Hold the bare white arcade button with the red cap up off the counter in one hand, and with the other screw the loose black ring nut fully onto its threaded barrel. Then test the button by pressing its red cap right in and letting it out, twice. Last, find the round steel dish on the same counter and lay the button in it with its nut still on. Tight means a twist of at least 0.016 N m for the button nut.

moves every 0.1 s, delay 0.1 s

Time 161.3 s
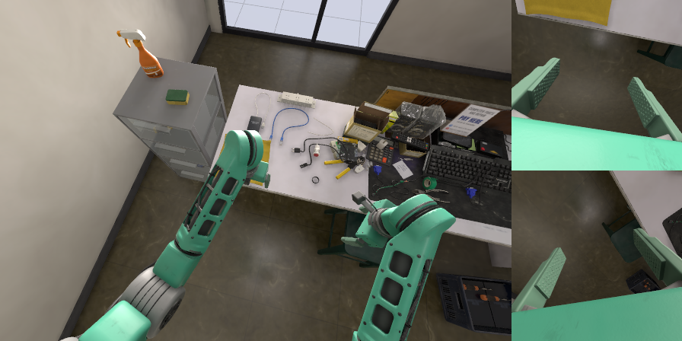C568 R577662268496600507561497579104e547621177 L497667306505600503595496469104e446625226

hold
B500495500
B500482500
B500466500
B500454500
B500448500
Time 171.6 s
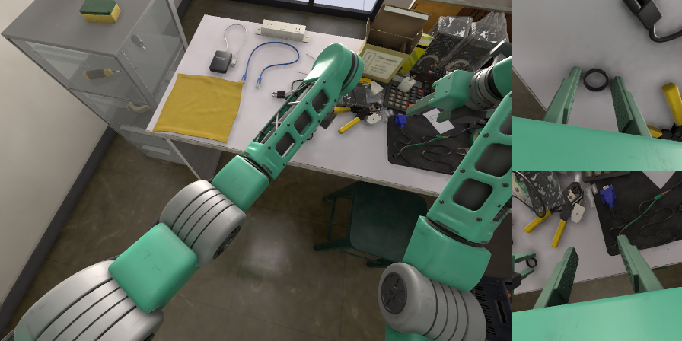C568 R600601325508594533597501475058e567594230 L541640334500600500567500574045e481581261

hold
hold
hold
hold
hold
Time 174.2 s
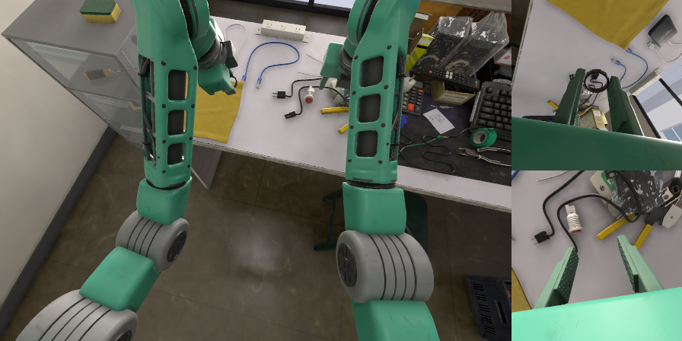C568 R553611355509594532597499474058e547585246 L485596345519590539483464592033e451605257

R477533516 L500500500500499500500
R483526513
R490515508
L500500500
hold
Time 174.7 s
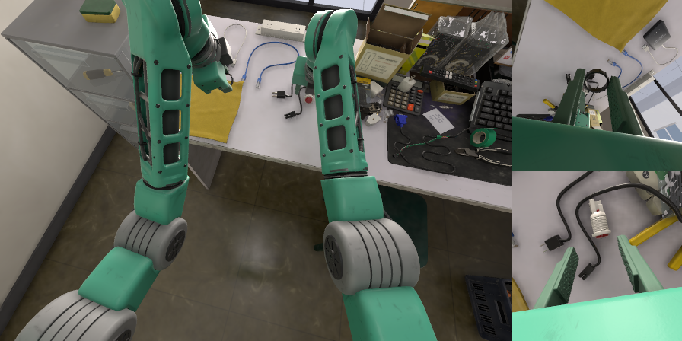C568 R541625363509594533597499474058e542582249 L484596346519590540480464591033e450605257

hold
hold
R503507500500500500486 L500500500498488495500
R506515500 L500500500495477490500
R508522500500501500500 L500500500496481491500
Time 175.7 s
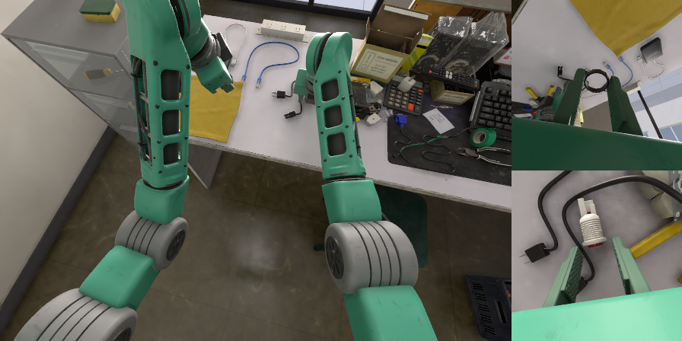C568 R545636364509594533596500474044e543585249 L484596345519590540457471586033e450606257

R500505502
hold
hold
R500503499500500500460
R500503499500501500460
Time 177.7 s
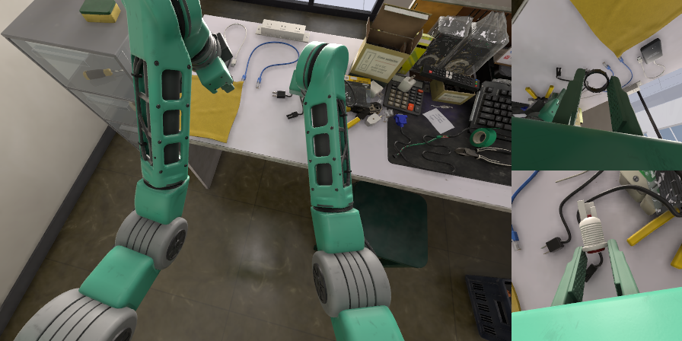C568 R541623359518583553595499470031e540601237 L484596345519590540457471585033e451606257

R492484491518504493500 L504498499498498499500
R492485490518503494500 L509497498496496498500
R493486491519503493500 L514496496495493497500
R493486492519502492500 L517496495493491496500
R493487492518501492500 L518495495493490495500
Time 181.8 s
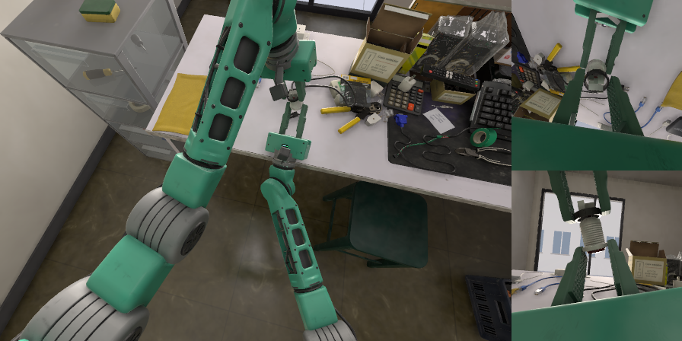C568 R529605342519442579586471458031e540631200 L525601337534594507412529537033e464589261

hold
hold
hold
L501504501498493500500
L502506501497491500500
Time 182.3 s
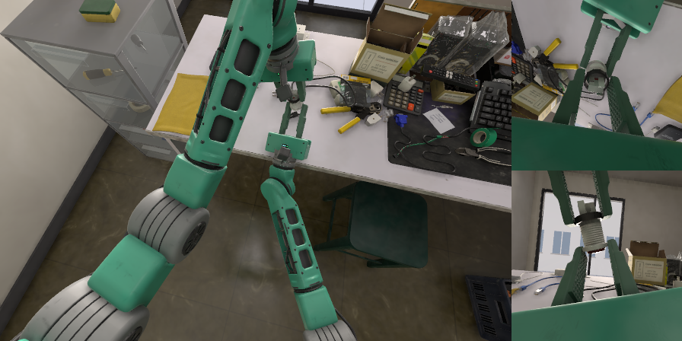C568 R529605342519442579586471458031e540631200 L525601337534594507409531528033e465590261

L502505500503510501500
L501502500513536502500
L500501500518551503500
L500501500519554504500
L500500500520554504500
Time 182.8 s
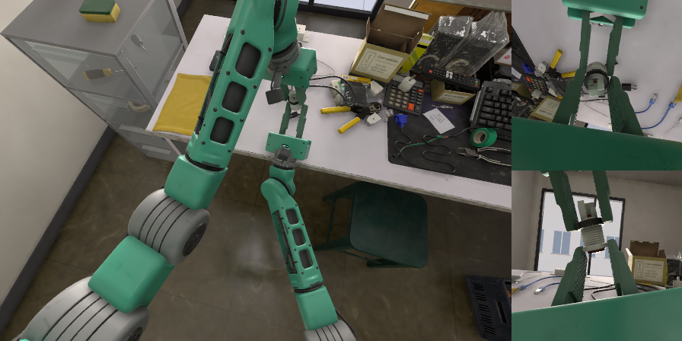C568 R529605342519442580586471458031e540631200 L526603337534594507424523560033e464590261

L500501500520555504500
L500501500519554504500
L500500500519555504500
L500500500519554504500
L501500499519554504500
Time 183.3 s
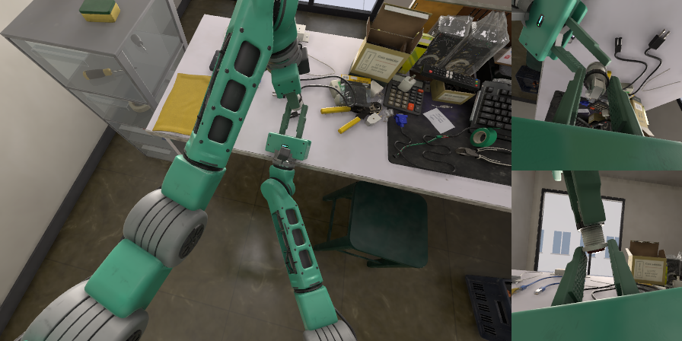C568 R529605341519442579586471458031e540631200 L526603337534594507516487598033e464588260

L501501499520555504500
L501501499519554504500
R500500501500500500500 L500501499519554504500
L500500499519554504500
L500500499519554504500
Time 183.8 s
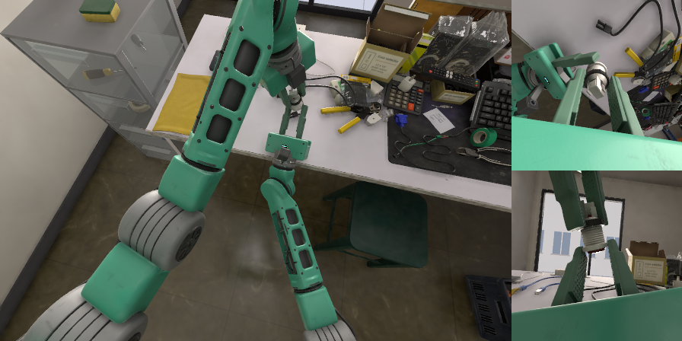C568 R529605341519442579586471458031e540631200 L526603337534594507588466534033e463586259

L500500499519554504500
L500500499519554504500
Re500499501 L500500499519555504500e498491497
L500501499519554504500
L500500499519554504500
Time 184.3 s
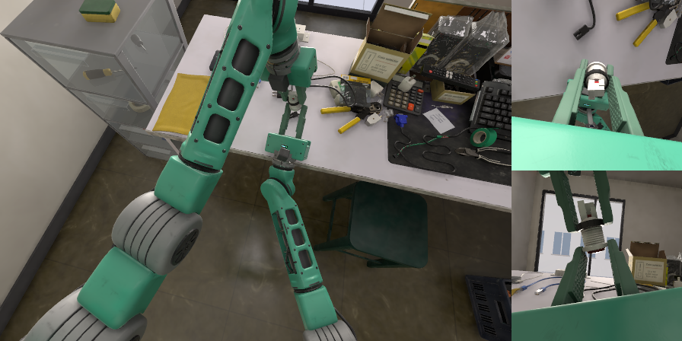C568 R529605341519442579586471458031e540631200 L526603337534594507575478438033e463583257

L500500499519555504500
L500500500519555504500
L499500500519554504500
L499500500519554504500
L499500499519554504500
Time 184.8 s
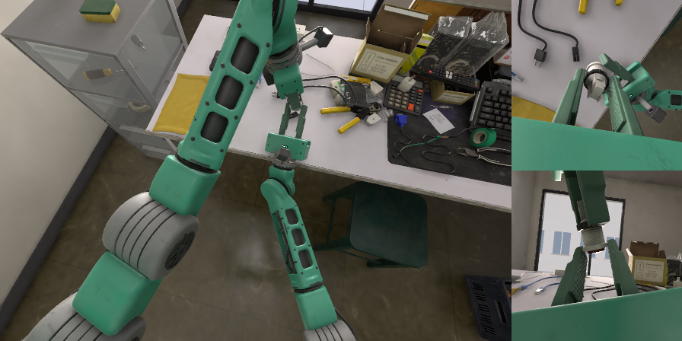C568 R529605341519442579586471458031e540631200 L526603337534594507500507400033e462581256

L499500500519555504500
L499500500520555504500
L499500501518551504510
R501499500 L499500500512532503500
L499500500505513501500
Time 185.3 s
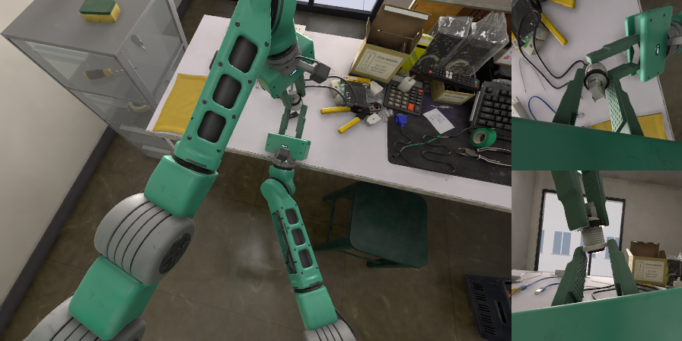C568 R529605342519442579586471458031e540631200 L526604337534594507421532448033e462578256

L500500500
hold
hold
L500500500499496500500
L500500500492478499500
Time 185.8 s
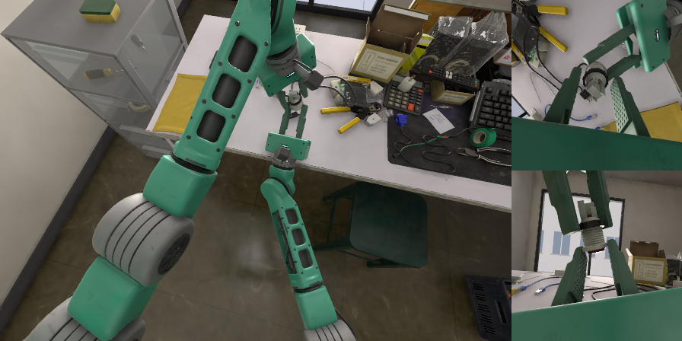C568 R529605342519442579586471458031e540631200 L526604337534594507415534459043e462578255

L500500500485458497500
L500499500481447496500
L500499500480444496500
L500499500480445496500
L500500500480445496500e500503502
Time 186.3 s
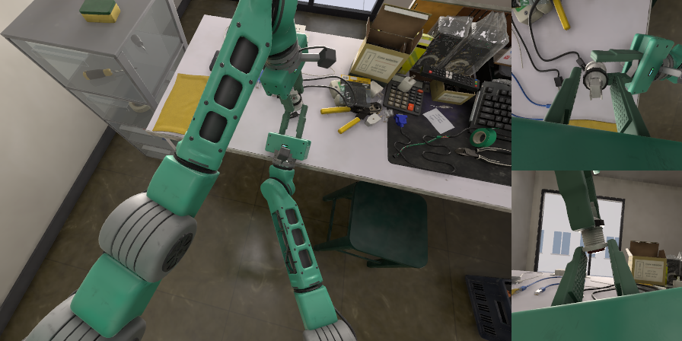C568 R529605342519442579586471458031e540631200 L526604337534594507464520409043e462580256

L499501501480445496500
L500500501480444496500
L500500500481445496500
L500499500480444496500
L500500500480444496500
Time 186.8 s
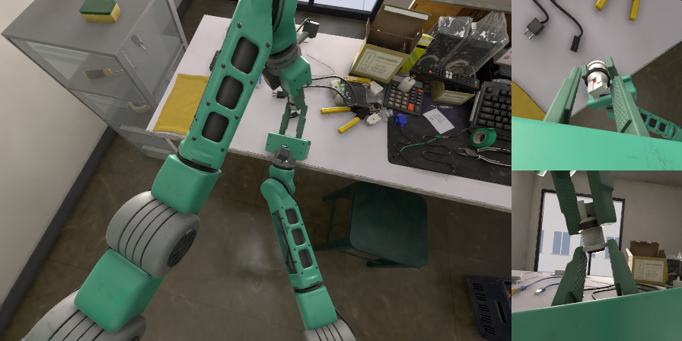C568 R529605342519442579586471458031e540631200 L526603337534594507557486419043e463583257

L500500500480445496500
L500500500480445496500
L500500500480444496500
L500499500480444496500
L500499500480444496500
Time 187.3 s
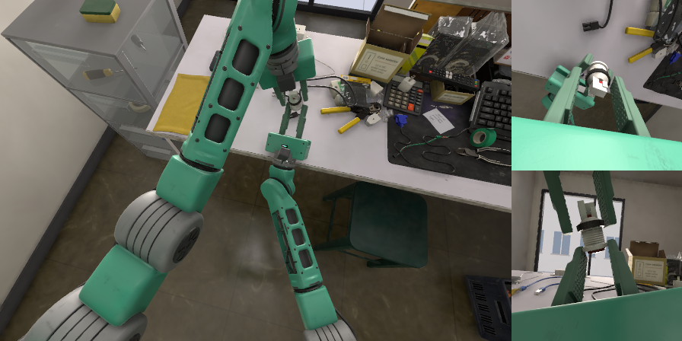C568 R529605342519442579586471458031e540631200 L526603337534594507592466520043e463586259

L500500500480444496500
L500500500480445496500
L500500500480445496500
L500499501480445496500
L500500501480444496500
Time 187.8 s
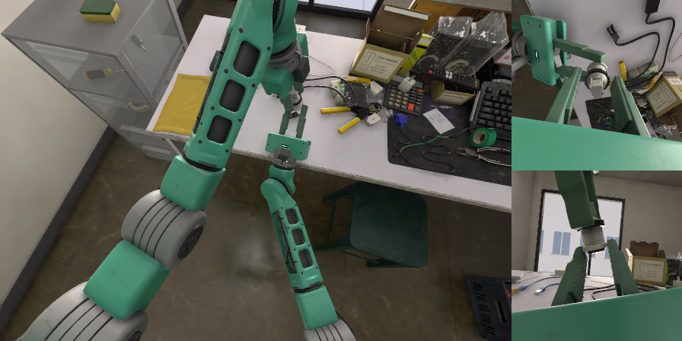C568 R529605342519442579586471458031e540631200 L526603337534594507528483595043e464588260

L500500500480445496500
L500500499480445496500
L500500500480444496500
L500500501480445496500
L500500500480444496483
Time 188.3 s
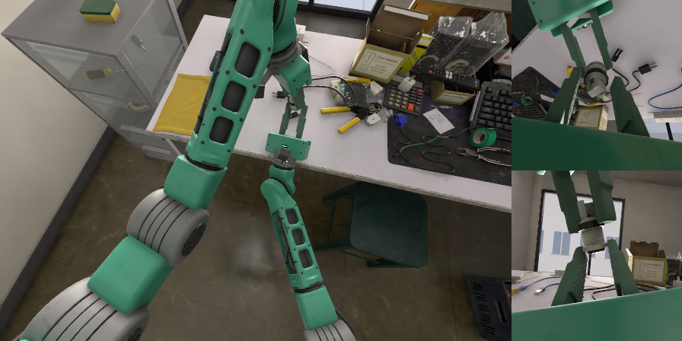C568 R529605342519442579586471458031e540631200 L526603337534594507444514582043e464590261

L499499500480445496500
L500500500481448496500
L500500500488465498500
L500500500495486499500
hold
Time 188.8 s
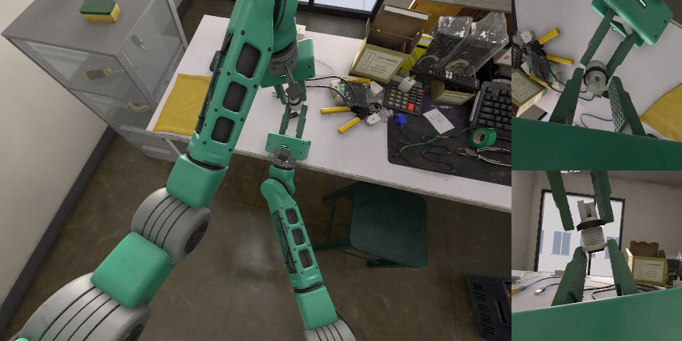C568 R529605342519442579586471458031e540631200 L526603337533594507406533501034e465592262

hold
L499500501500500500492
hold
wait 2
L499500500508522502500
L499500500516544504500
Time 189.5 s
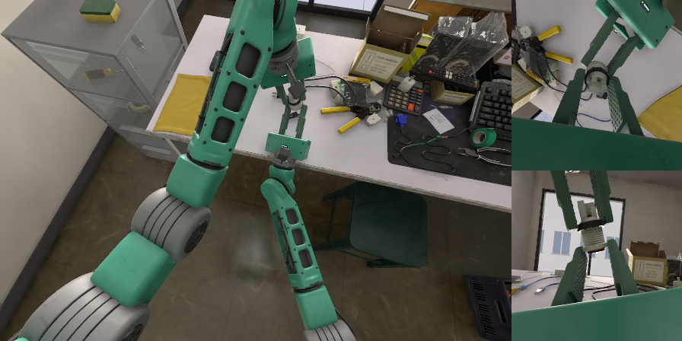C568 R529605342519442579586471458031e540631200 L526603337534594507406534500033e465592262

L500500500520556504500
L500500500520556504500
Re500501500 L499500500521557504500e498493497
L499500500520556504500
L499500500520556504500
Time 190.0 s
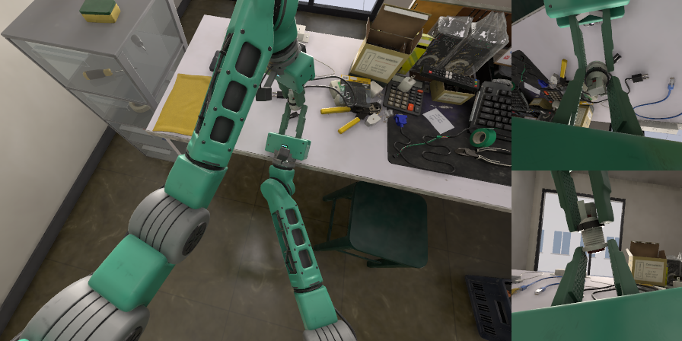C568 R529605342519442579586470458031e540631200 L526603337534594507442515580033e464590261

L499500501520556504500
L499500501520555504500
L499501501520555505500
L499501500520555505500
L499501500520556504500
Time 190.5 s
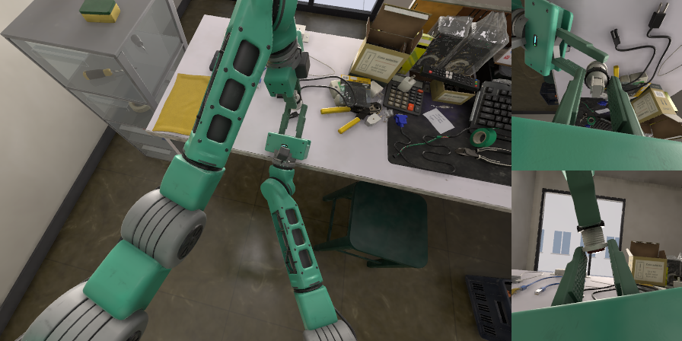C568 R529605342519442580586470458031e540631200 L526603337534594507536481591033e464587260

L499500500520557504500
L499500501520556504500
L499500501520555504500
L499501501520555504500
L499501501520555504500
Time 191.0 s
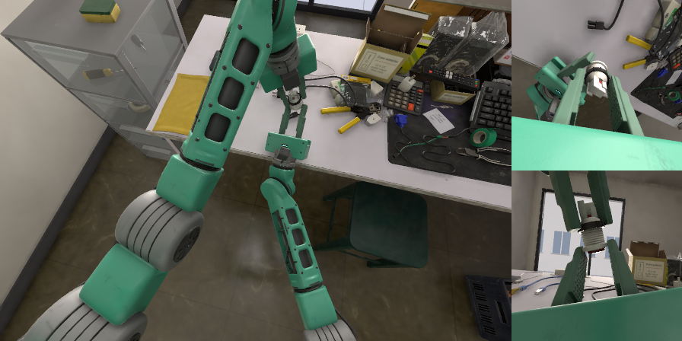C568 R529605342519442580586471458031e540631200 L526603337534594506593465511033e463585259

L499500501521556504500
L499500501521556504500
L500500501520555504500
L500501500520556504500
L500500500521557504500
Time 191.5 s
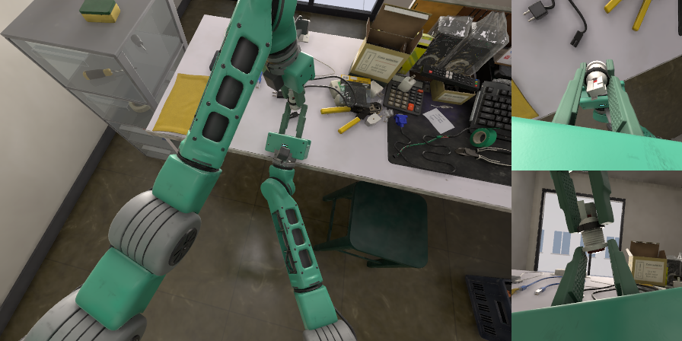C568 R529605342519442580586471458031e540631200 L526603337534594506559484421033e463583258

L499501500521556504500
Re500500499 L499500500520556504500e498491497
L499500501520556504500
L500500501520555504500
L500500501520555505500
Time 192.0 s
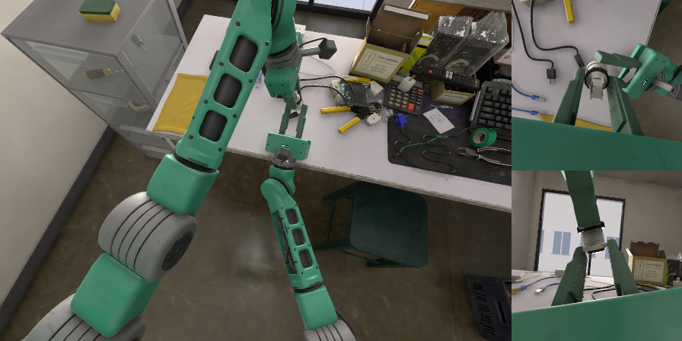C568 R529605342519442579586471458031e540631200 L526603337534594507465519408033e462579256

L500500500519552504510
L499500500512534503500
L499501500505514501500
hold
hold
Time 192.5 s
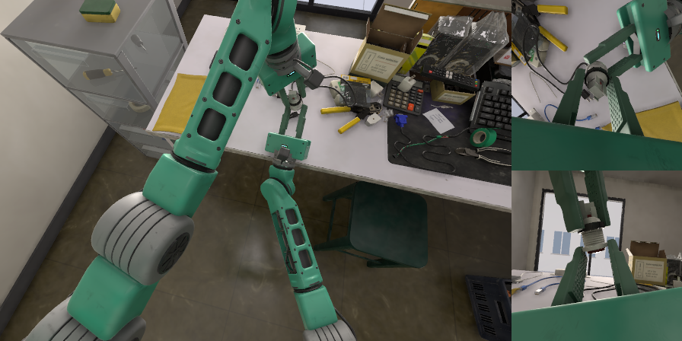C568 R529605342519442579586471458031e540631200 L526604337534594507415534459036e461577256

L500499500
L500499500499496500500
L500499500492478499500
L501500500485458497500
L501500500481448496500
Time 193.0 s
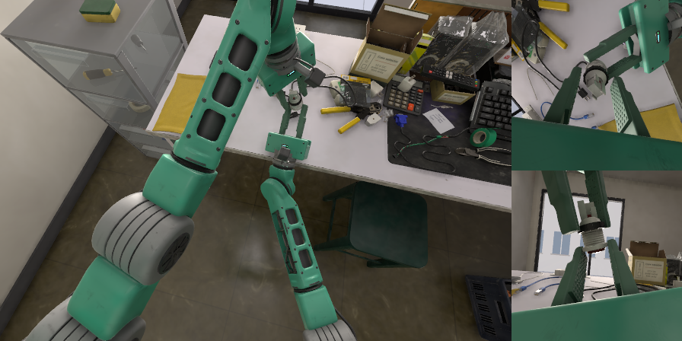C568 R529605342519442579586471458031e540631200 L526604337534594507421532448043e462578256

L500501500480445496500
L499500500480445496500
L500500500480445496500
L500500500481445496500
L500500500481444496500
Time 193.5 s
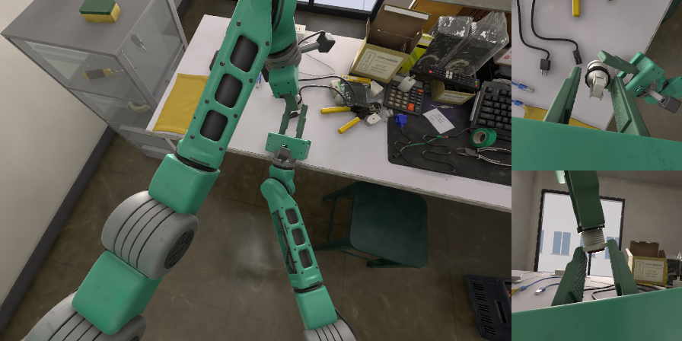C568 R529605342519442579586471458031e540631200 L526604337534594506502506400043e462581257

L500500500480444496500
L500500500479444496500
L500499500480444496500
L500500500480444496500e500504501
L500501500480444496500
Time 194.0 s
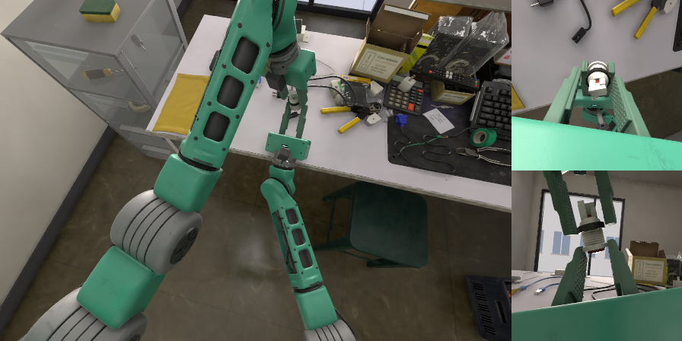C568 R529605342519442579586471458031e540631200 L526603337534594507582474450043e463584258

L500501500480445496500
L500499500480444496500
L500499500480444496500
L500500500480445496500
L500501500480444496500
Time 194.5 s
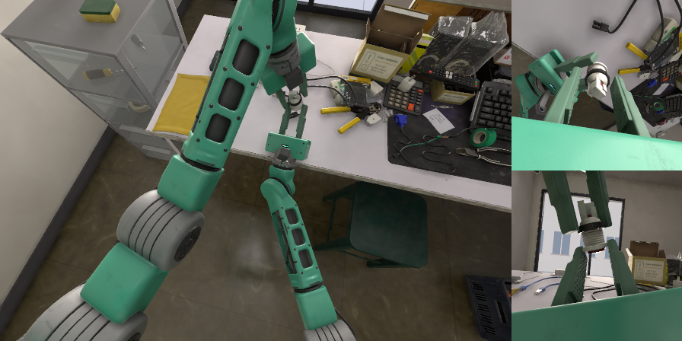C568 R529605342519442579586471458031e540631200 L526603337534594507581467549043e463586259

L500500500480444496500
L501499500480444496500
L500500500480445496500
L500501500480445496500
L500500500480444496500
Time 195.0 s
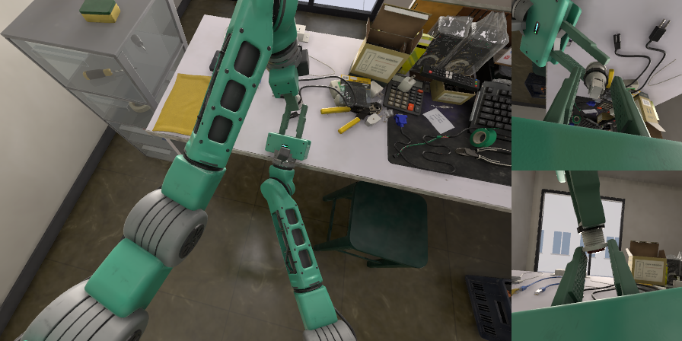C568 R529605342519442579586471458031e540631200 L526603337534594507499493600043e464589260

L500499500480445496500
L500500500480444496500
L500501500480444496483
L500500500480444496500
L500499500481448496500
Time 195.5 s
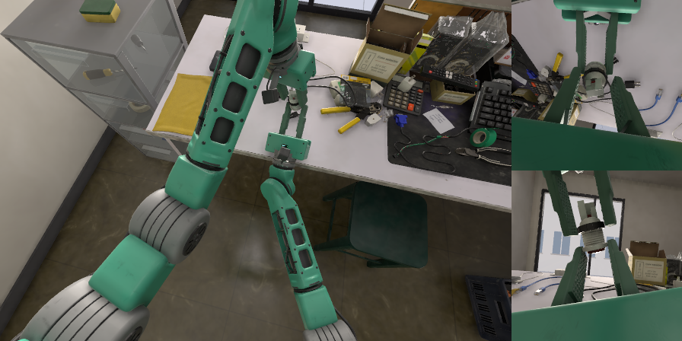C568 R529605342519442579586471458031e540631200 L526604337534594507418526551043e465591261

L500500500487466497500
L500500500495486499500
hold
hold
L499500501500500500492
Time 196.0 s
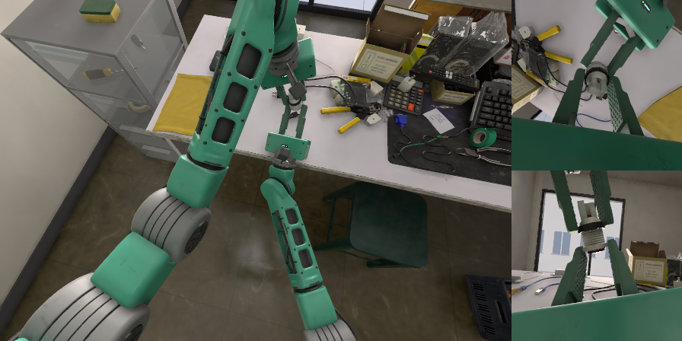C568 R529605342519442579586471458031e540631200 L526603337534594507406534501033e465592262

hold
hold
hold
L500500500508522502500
L500500500516544504500
L499500500520555504500
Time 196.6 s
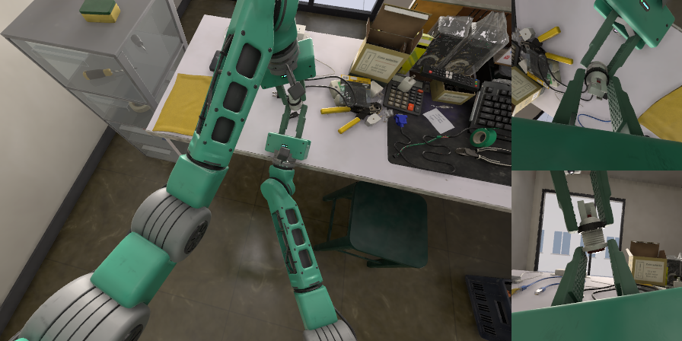C568 R529605342519442579586471458031e540631200 L526603337534594507406533511033e465591262

L499501500520555504500
L499501500520555504500
Re500500499 L500500501520555504500e498492497
L500500501520555504500
L499500501520556504500
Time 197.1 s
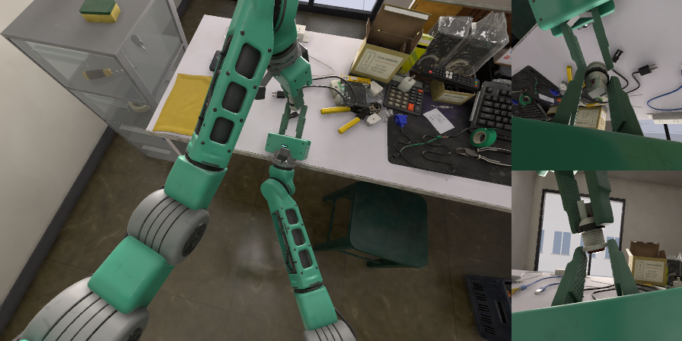C568 R529605342519442580586471458031e540631200 L526604337534594507468505595033e464589260

L499500500520555504500
L499500500520555504500
L499500500520555505500
L499500501520556505500
L499500501520556504500
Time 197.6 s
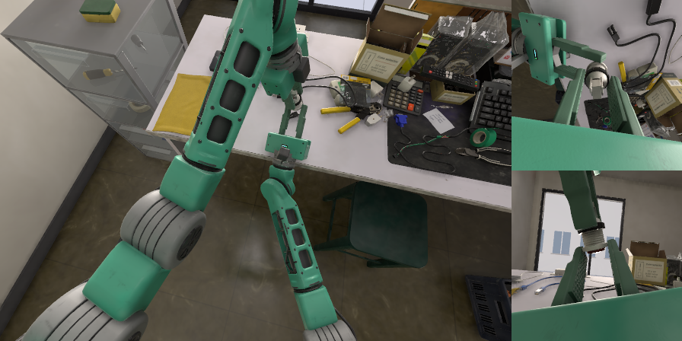C568 R529605342519442579586471458031e540631200 L526604337534594507561473575033e464586259

L499500501520555504500
L499501501520555504500
L499500501520556504500
L499500501520556504500
L499500501521555504500
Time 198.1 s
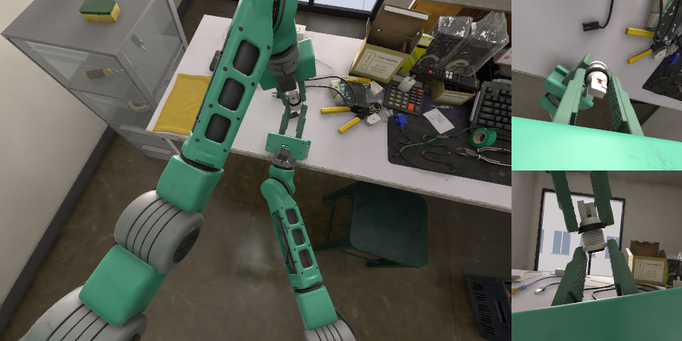C568 R529605342519442580586471458031e540631200 L526604337534594506593468480033e463584258

L499500501521555504500
L499500500520556504500
L500500501520556504500
L500500501520556504500
L499500501520556504500
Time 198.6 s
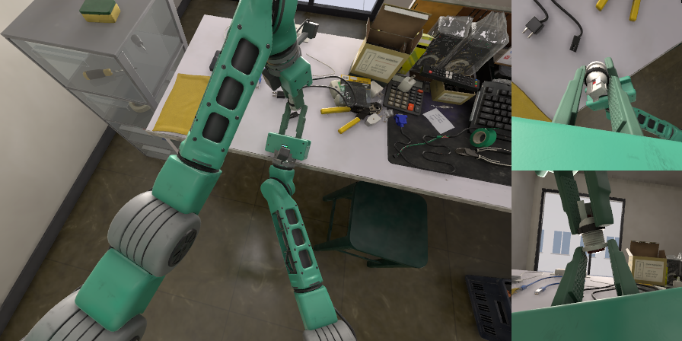C568 R529605342519442580586471458031e540631200 L526604337534594506541491409033e463582257

L499500500520555504500
L499500500520556504500
Re500500499 L500500500520555504500e498491497
L500500501520555504500
L499500500519552504510
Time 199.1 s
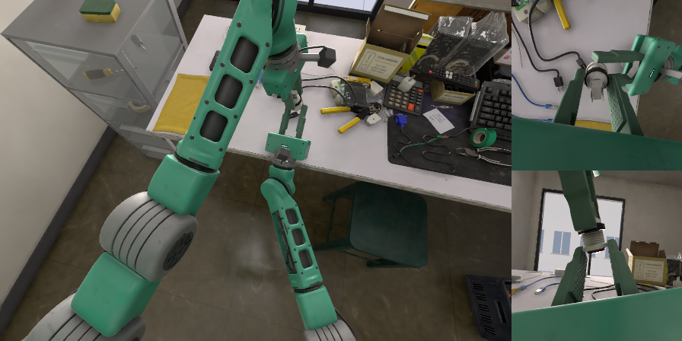C568 R529605342519442580586471458031e540631200 L526604337534594507447525419033e462579256

L499500500512533503500
L499500500505513501500
hold
L500500501500500500500
hold
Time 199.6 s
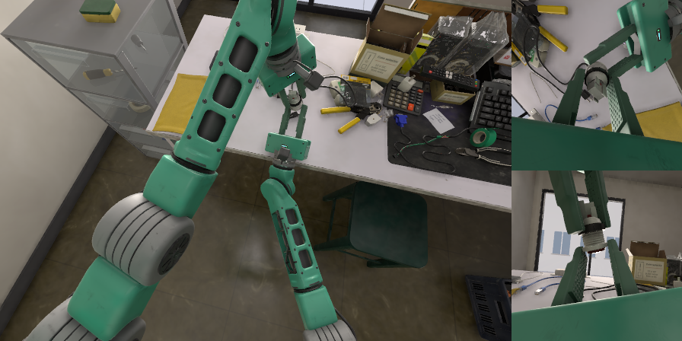C568 R529605342519442579586471458031e540631200 L526604337534594507415534459033e462578255

hold
hold
L500500499498496500500
L500500499492478499500
L500500500485458497500
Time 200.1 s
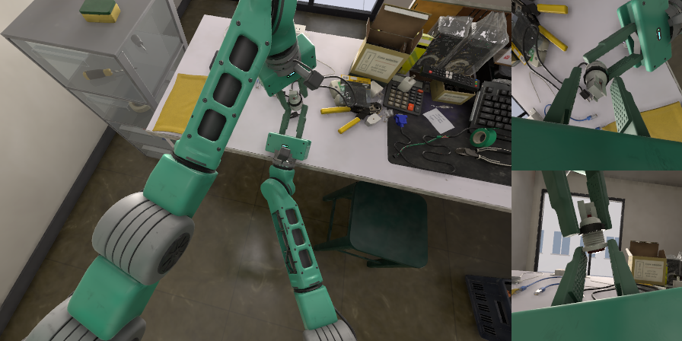C568 R529605342519442579586471458031e540631200 L526604337534594507417533455043e462578256

L500500500481447496500
L500500500480445496500
L500499500480444496500
L500500500480444496500
L500501500480444496500
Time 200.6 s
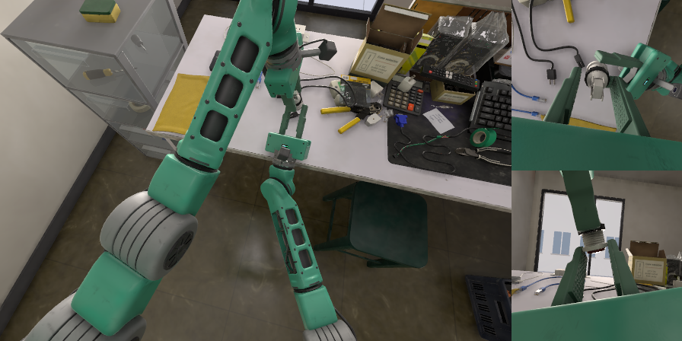C568 R529605342519442579586471458031e540631200 L526604337534594507482513402043e462580257

L500500500481445496500
L500500500481444496500
L500500500480444496500
L500500500480445496500
L500499501480444496500
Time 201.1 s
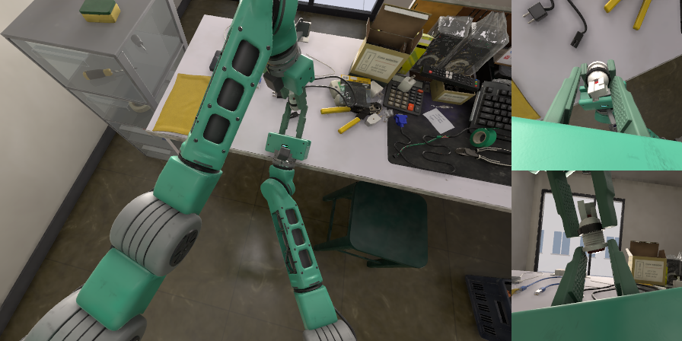C568 R529605342519442579586471458031e540631200 L526604337534594507571480433043e463584258

L500500500480444496500
L500501500480445496500
L500500500480444496500
L500500500480445496500
L500500500480445496500
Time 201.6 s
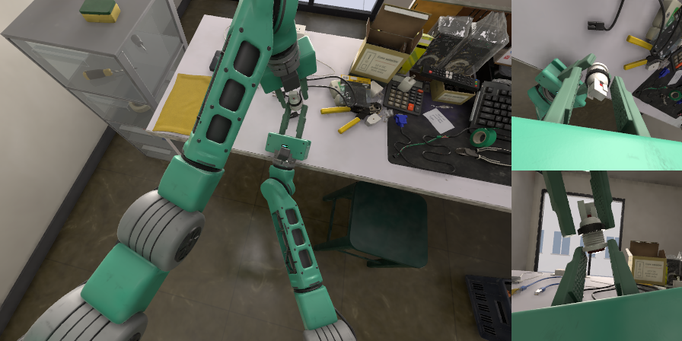C568 R529605342519442579586471458031e540631200 L526604337534594507589466530043e464586259

L500500500480444496500
L500500500481445496500
L500500500480445496500
L500500500480445496500
L500499500480445496500
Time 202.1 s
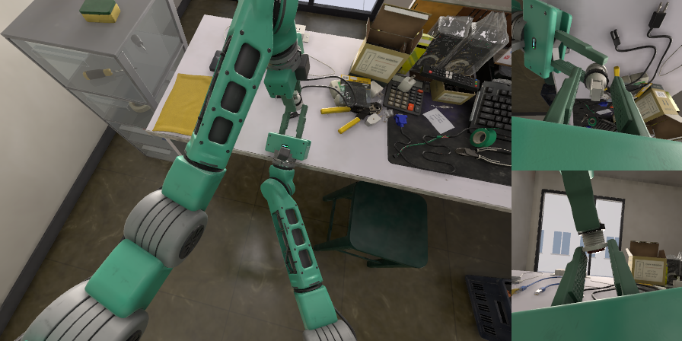C568 R529605342519442579586471458031e540631200 L526604337534594507518486597043e464589260

L500500500480445496500
L500500500480444496500
L500500500480444496500
L500500500480445496483
L500500500480444496500
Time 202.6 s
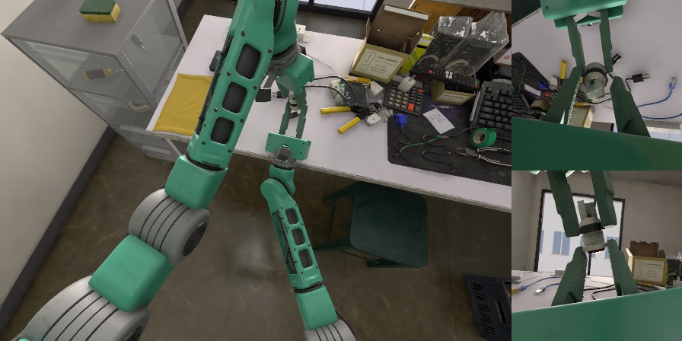C568 R529605342519442579586471458031e540631200 L526604337534594507423523560043e465591261

L500500500481448497500
L501500500488467498500
L500500500495486499500
hold
L499500500
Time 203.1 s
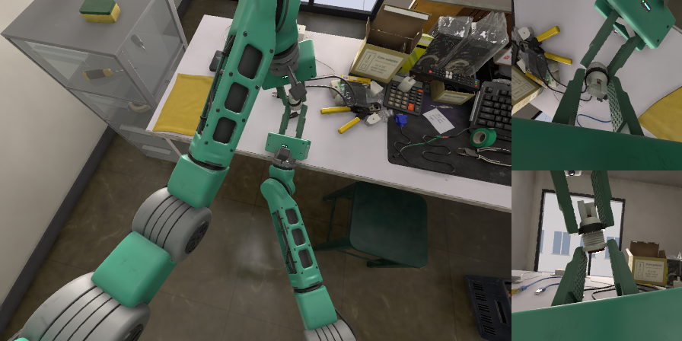C568 R529605342519442579586471458031e540631200 L526604337533594507406534500033e465592262

L499500500501501500492
hold
hold
L500500501508522502500
Re500501500 L500500501515544503500e498493498
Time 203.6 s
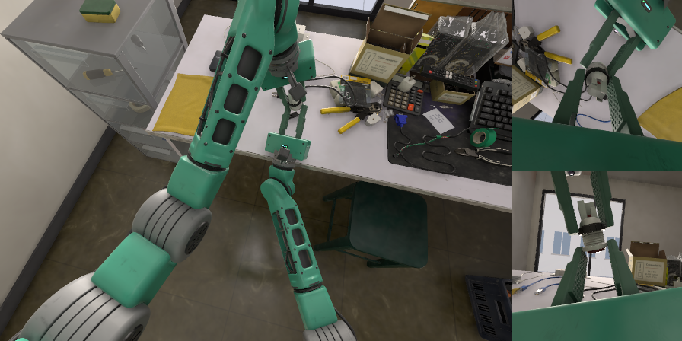C568 R529605342519442579586471458031e540631200 L526604337534594507406533511033e465592261

L500500501520555504500
L499500500520555504500
L499500500520556504500
L499500500520556504500
L499500500520555504500
